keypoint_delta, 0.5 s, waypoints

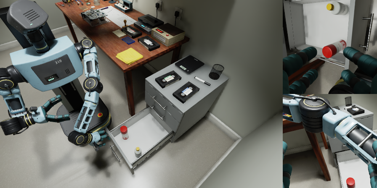R -434 635 427, 80 19 57, 54 21 -82, 112, tips 19 -66 131, 19 66 131, -19 66 131, -19 -66 131. L -253 922 364, 48 83 29, -66 56 -51, 35, tips 19 26 131, 19 -25 131, -19 -25 131, -19 25 131. Camera 1415, -1 77 63, 100 1 0

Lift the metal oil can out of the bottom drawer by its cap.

R500500500500500500500500500 L505525557492516436506500514t500521500i500479500m500479500r500521500
